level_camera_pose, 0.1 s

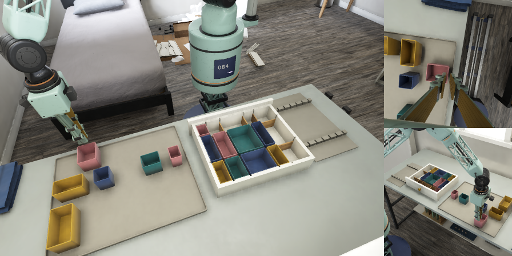R -445 600 513, 1 100 0, -32 0 95, 13. Camera 713, -4 75 66, 100 5 0
R389650378501600500468500595013

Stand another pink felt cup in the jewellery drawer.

R389650378500600500468500595013
